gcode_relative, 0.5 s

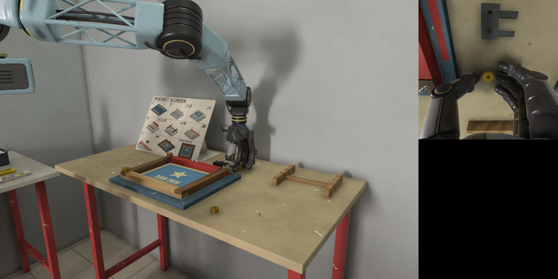R 856 11 24, 0 0 -100, 94 33 0, 34, tips 0 -29 176, 30 27 178, 0 28 178, -30 27 178. Camera 168 -948 433, 48 84 -25, 86 -50 -2

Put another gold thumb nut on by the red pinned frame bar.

G91 G1 X0.0 Y0.0 Z0.0 A0.0 B0.0 C0.0 S24.9
M100 (thumb) 0.0 4.4 0.1
M100 (index) 0.0 -5.1 -0.2
M100 (middle) 0.0 -5.1 -0.2
M100 (ring) 0.0 -3.8 0.1
